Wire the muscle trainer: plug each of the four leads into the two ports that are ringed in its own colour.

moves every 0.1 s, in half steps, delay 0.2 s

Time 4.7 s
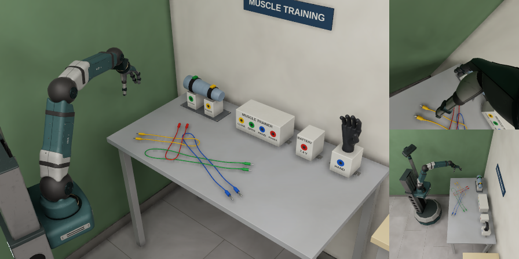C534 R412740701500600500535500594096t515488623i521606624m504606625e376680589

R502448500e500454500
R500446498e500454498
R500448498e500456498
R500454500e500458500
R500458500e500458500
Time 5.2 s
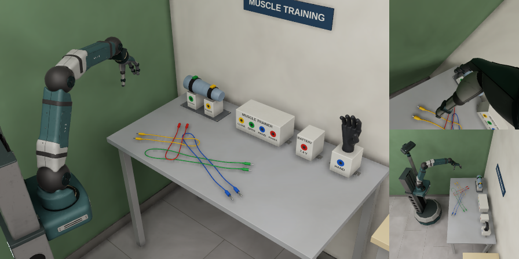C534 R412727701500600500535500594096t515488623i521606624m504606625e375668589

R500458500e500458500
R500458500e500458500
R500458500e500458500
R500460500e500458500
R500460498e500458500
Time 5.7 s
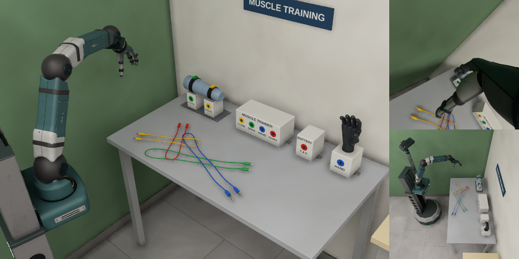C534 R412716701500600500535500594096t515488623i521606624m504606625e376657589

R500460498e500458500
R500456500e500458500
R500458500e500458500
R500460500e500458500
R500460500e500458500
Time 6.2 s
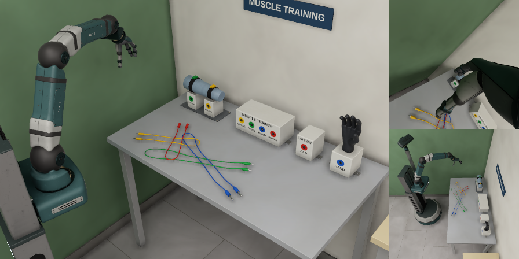C534 R412705701500600500535500594096t515488623i521606624m504606625e375646589

R500456500e500458500
R500456500e500458500
R500460500e500458500
R500458500e500458500
R500460500e500458500
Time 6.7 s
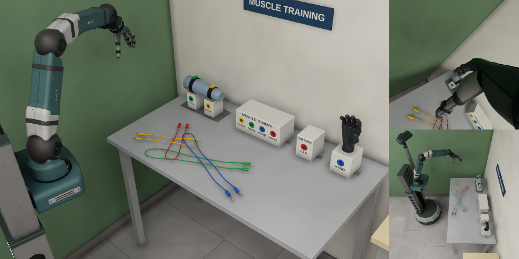C534 R412694701500600500535500594096t515488623i521606624m504606625e375635589

R502458500e500458500
R502458498e500458500
R500458498e500458500
R500460500e500458500
R500458500e500458500
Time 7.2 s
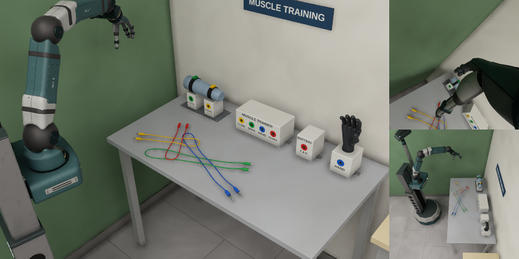C534 R412683701500600500535500594096t515488623i521606624m504606625e375624589

R500458500e500458500
R500456500e500458500
R500456500e500458500
R500456500e500458500
R500462500e500458500
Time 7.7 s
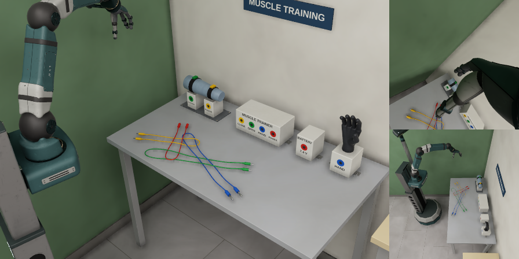C534 R412672701500600500535500594096t515488623i521606624m504606625e376613589

R500468500e500458500
R500476498e500464500
R500482500e500476500
hold
hold
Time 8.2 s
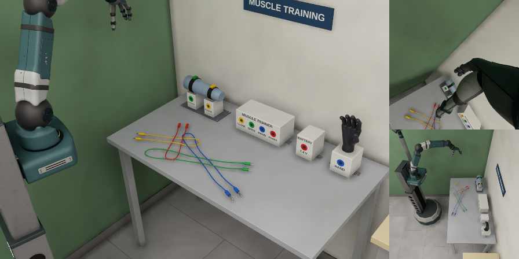C534 R412664701500600500535500594096t515488623i521606624m504606625e376604589

hold
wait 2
Rm500497500
Ri498500500m500480498
Ri496500500m500453483
Ri495500500m502443459
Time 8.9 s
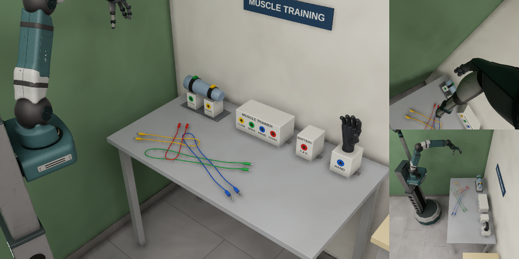C534 R412663701500600500535500594096t515488623i521606624m504605625e376604589

Ri496500500m502458453
Rm502482465
hold
hold
R511512485t500502501i499496501
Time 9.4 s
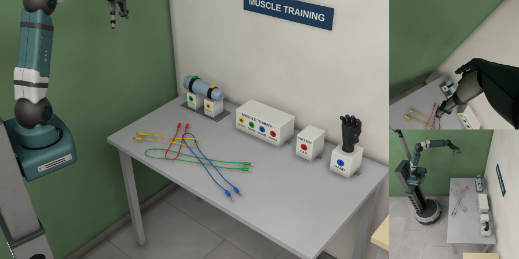C534 R412663701500600500535500594071t515488623i516605624m506544577e376604589

R523526466500502498500t500511501i500483499
R537544442500504496500t500511501
R548558427499506494500t500513501i500487494
R559570416499508494500i501487483
R564576410497510494500t500505499i501489485
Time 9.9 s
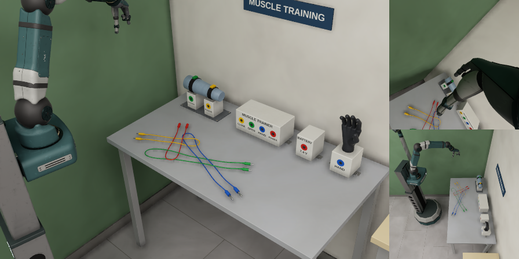C534 R418670693502600500537499593055t515496624i516589623m506543575e375601583

R564576408497510492500i501490489
R566576406497510492500t500504494i501491497
R566576406497512492500t500510487i501489500
R566576406497512494500t500512483i500495500
R566578406495514494500t500510486i500495500
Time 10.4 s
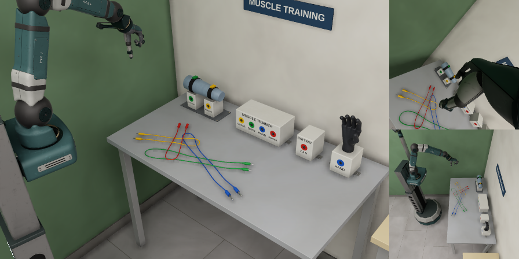C534 R433690669508600498545498589037t516506622i517572608m506543575e377599575

R568578405495514492500t501509493
R566576406495514492500t501509498
R561578404495514492500t501507499i500498499
R553580403495514492500t501507497i502491496m500500498
R547584399495514492500t501503500i500499500m500501500
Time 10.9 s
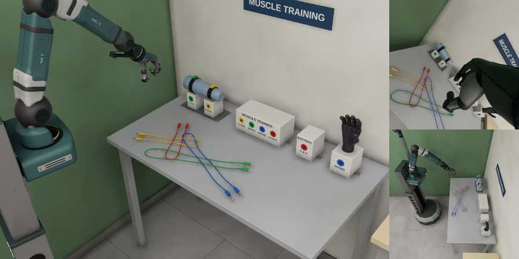C534 R449710645513599494555498583017t516522607i517566608m506543575e384600575

R535584396493512493500t501502500i500501501
R523586395493510493500t500501501i499503502
R510588395493510493500t500502500i499502500
R502588393493512495500i500501500
R498588394493512495500i500501500
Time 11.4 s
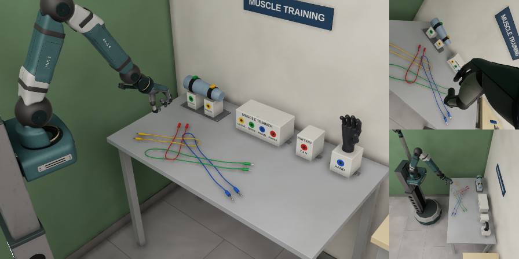C534 R458732619518598488564497577011t517528606i518564608m506544574e397605576

R496588394493512493500
R496588396493512493500
R496588396491514495500
R496588394492516497500
R496586396491516495500
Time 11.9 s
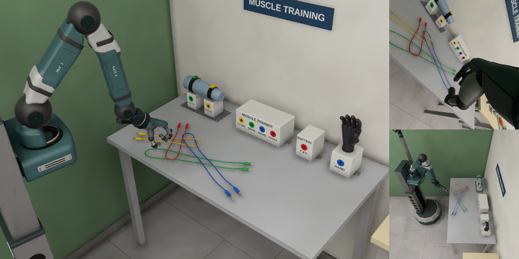C534 R456755593522596480572498569010t517529606i518565608m506544574e418619575

R495582402491516495500
R496574412494516497500
R498556432494514499500
R498538452496508498500
R498518474498504498500
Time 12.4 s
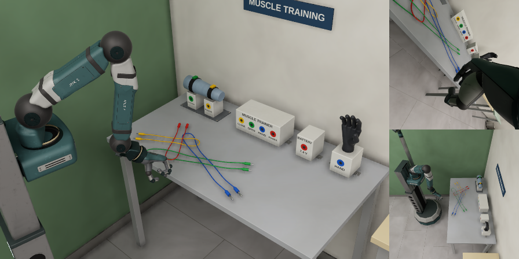C534 R455777568521593471581500558010t517529606i518565608m506544574e437640565

R499506490
hold
hold
hold
B506500498
B517500495
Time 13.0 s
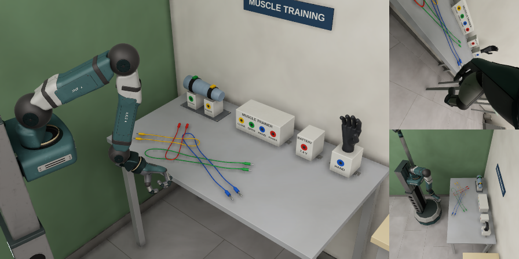C534 R455780564521593469583500556010t517529606i518565608m506544574e439643563

B531500491
B542500487
B551499484
B559499481
B564499481
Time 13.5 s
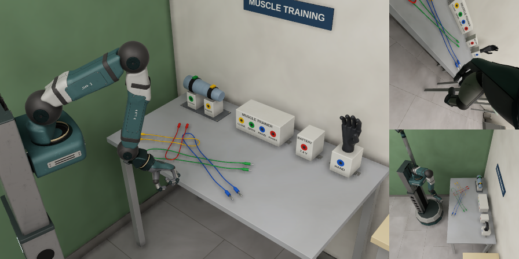C534 R467780569520593468584500554010t517529606i518565608m506544574e453643570

B567499481
B567499480
R500498498500500500500 B564499481
B559499483
B552499485
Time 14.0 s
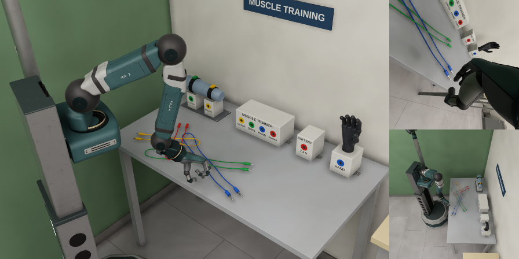C534 R496780579518593467588500547010t517529606i518565608m506544574e483643581

B542499487
R498500500 B531499491
B519500495
hold
hold
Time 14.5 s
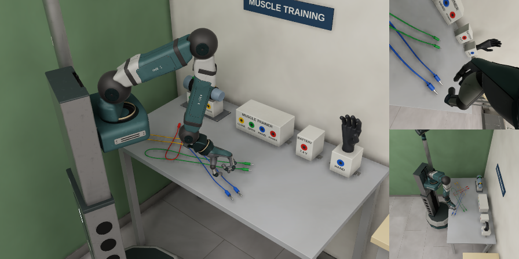C534 R517780584516593466590500543010t517529606i518565608m506544574e502643587

hold
hold
hold
R500518500
R498536498
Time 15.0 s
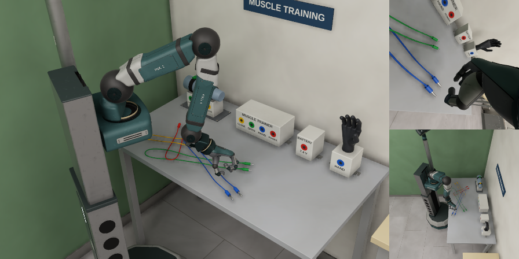C534 R517780585516593466590500543010t517529606i518565608m506544574e502643587

R498558496
R498572496500502500500
R498572496
R498562498
R498548498
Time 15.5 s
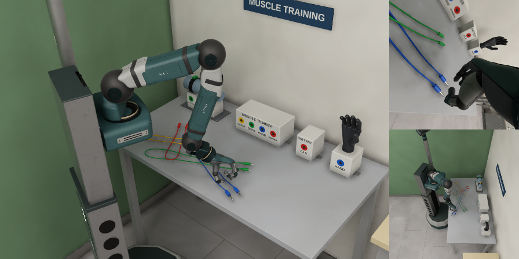C534 R517793584516593466591500542010t517529606i518565608m506544574e507659586

R498538500
R500530500
R500524500t500505500i500495500
R500516500
R500516498
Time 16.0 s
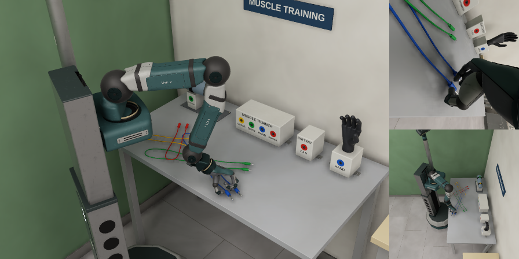C534 R517804584516593466591499542010t517529606i518564607m506544574e509669586

R502508498i500496500
Rt500498500i500500501
Rt501501499i501496499m500500498
Rt501505497i501493497m500500497
Rt501508496i501492496m500500497
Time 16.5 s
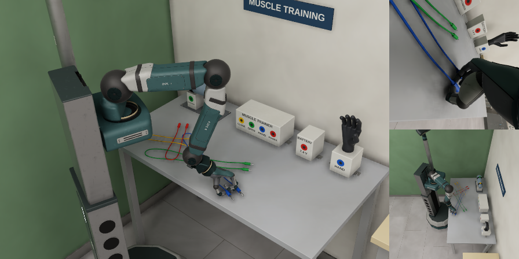C534 R517806584516593466591499542004t517533606i518560607m506544574e509671586

Rt501509496i501492497m500500497
Rt501508497m500500497
R498500498i502491497m500500497
R498488498m500500497
R498470498m500500497
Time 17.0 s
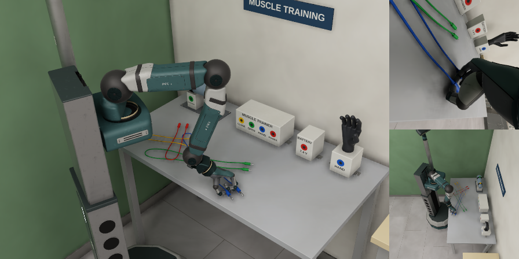C534 R517806584516593466591499542002t518535605i518559606m506544570e509671586

R500448498t500506498i500493497m500500497
R503438506496494502500t500503499i500496498m500500497
R508442525488478505500i500496498m500500497
R514454547483464510500
R519474558479456510500m500501498
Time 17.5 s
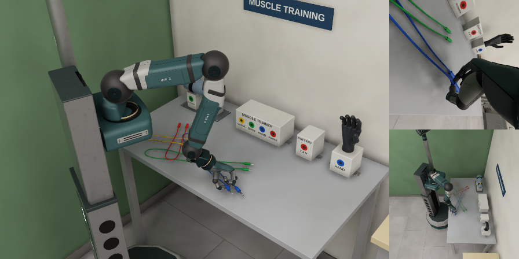C534 R517795585516592465589502545002t518534606i518558608m506544565e507657588

R520490562477452510500
R520498564475450510500
R520500564475448510500
R520500566477450510500
R520498566477450508500t501504498i501494497
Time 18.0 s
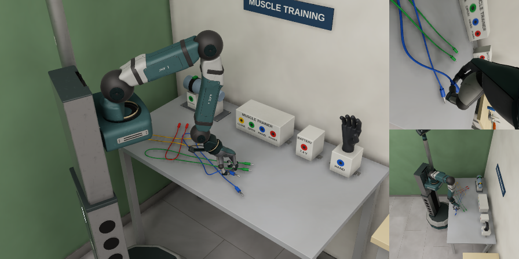C534 R523790599525586455562521575003t518534606i519558608m506545563e503649602

R520498566477448508500t501503499i501496498
R518498567478448506500i501495497
R518498569478450506500t500505498i501494497
R518498569479450508500t500506497i501493496
R520498568479448508500t500507497i501492496
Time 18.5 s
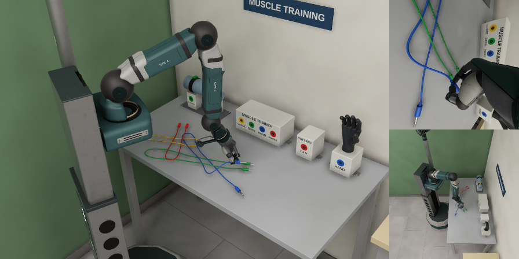C534 R529789616542578453521542588003t518534606i519558608m506545563e498646614

R520498568478448506500t501508496i502491495
R520496568480448506500t501509496
R520496568480448506500
R522496568480448506500t500510496i501490495
R524498568482448506500i501490494
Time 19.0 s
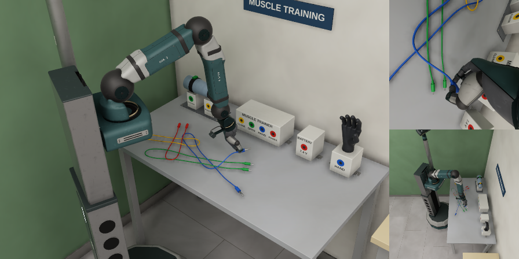C534 R535788633558572462477559578002t518534606i519558608m506545563e494647624

R529502572484452505500
R533506573486460505500
R540512569492472505500
R542516560496484502500
R538516547
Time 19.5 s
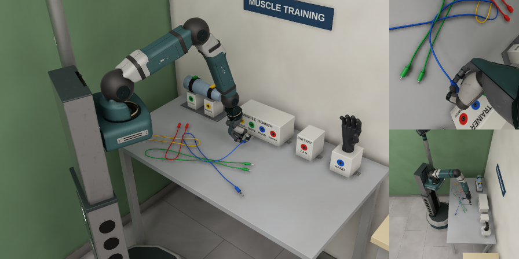C534 R543789652567571478446567552002t518534606i518558608m506545563e493654632

R529514533
R514508519t501509496
Rt501508497i502491495
Rt500505498i501494496
Rt500503499i501495497
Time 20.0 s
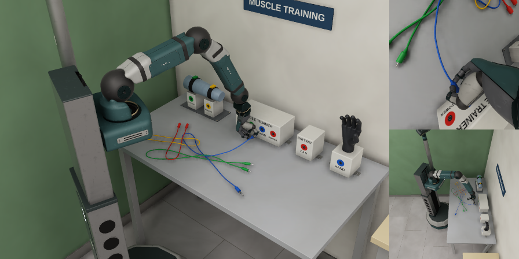C534 R551792662567571480444567549002t518534606i518558608m506545563e494661634

hold
R504500504500498500500
R513498513502496498500
R518500518502494496500
R514500517
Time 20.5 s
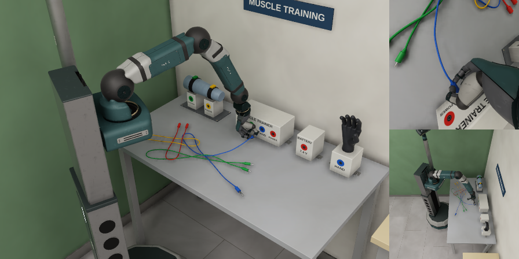C534 R551792662568571480444567548003t518534607i518558608m506545563e494661634

R511500513
R511498511
R509500509
R504500504
hold
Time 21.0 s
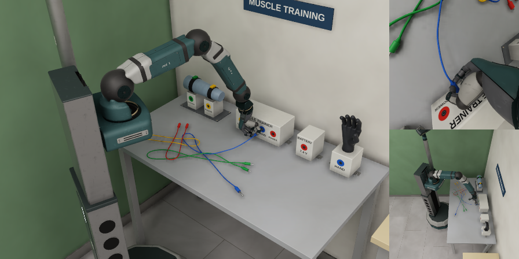C534 R555792666569570482444568548003t518534607i518558608m506545563e494664635

hold
hold
hold
R502500504
R507500509t501507497i502492495m500500501
R511500513t501510495i502489493
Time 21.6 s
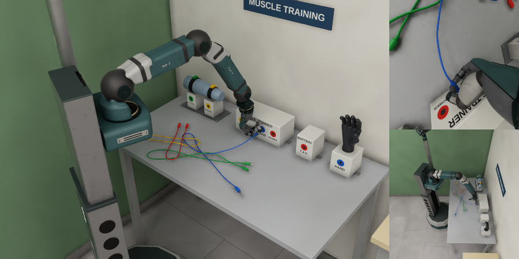C534 R555792667569570482444568548003t518534607i518558608m506545563e494664635

R516498517t501512494i502488493
R518498518t501514494i503486492
R516498517t501516492i503484490m500500499
R520496516t501517491i504483488
R522496520t501519490i504481486
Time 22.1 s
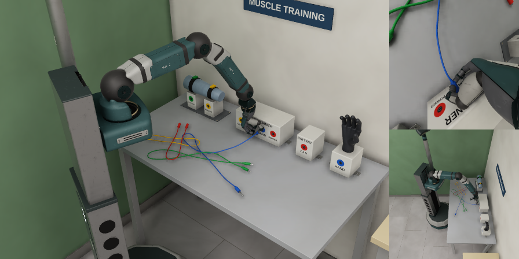C534 R558792669569570482443567547001t519535606i519558607m506545563e494667636

R520496518t501521488i504479484
R518496516t501520489
R518496516t501521487i504479486
hold
hold
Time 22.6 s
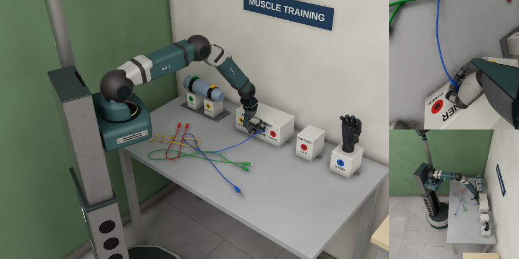C534 R560792671568571482443567547001t520536605i519558607m506545563e494670636

R511496509502502498500
R505496506
R502496500
R498496496
R500496496
hold
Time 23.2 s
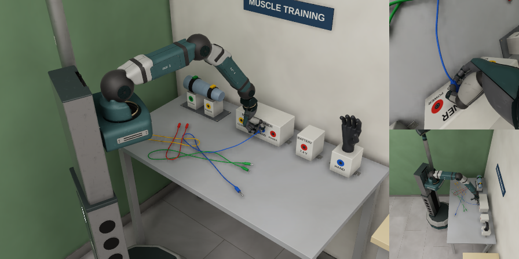C534 R559792671569570482444567548001t519536605i519558608m506545563e494668636

hold
Rt502516491i503483489
Rt501506497i501494497
R500498500t500499500i500501500
Rt500497500i499503500
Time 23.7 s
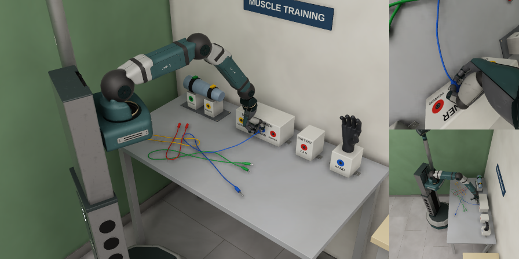C534 R559792671569570482444567548001t518536605i519558608m506545563e494668636

R500500498t500495500i500504499
Rt500492502i499506499m500499505
Rt500495501m500498507
Ri499503500m500499508
R498498498i499500500m500500506
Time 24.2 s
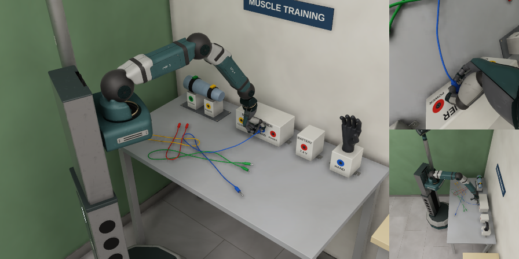C534 R559791670569570482444567548010t518530606i518564608m506544565e494667636

R491484491i500499500m500500505
R482468480500504500500t499500500
R472452460504514500500
R467442445510526497500
R471454442514538495500
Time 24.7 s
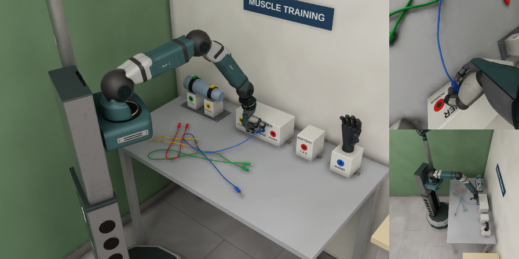C534 R557787668569570481445567550011t518528606i517566608m506543574e493658634

R479472446518546496500
R487486449520548496500
R489488451522550496500
R487490451524548496500
R487494451524548496500
